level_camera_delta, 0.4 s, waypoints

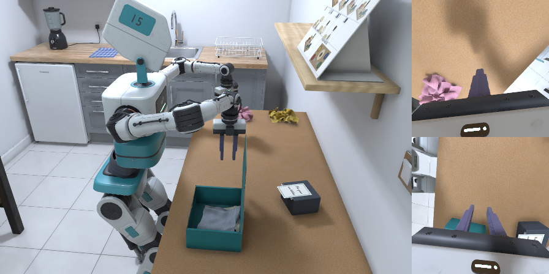R 95 728 1202, -1 100 0, 100 1 1, 39. L 113 763 1720, 0 100 -1, -80 -1 -60, 0. Base. Camera 1673, 0 47 88, 100 0 0

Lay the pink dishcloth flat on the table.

R504513500499512500500 L530554644501495500501 B500500500
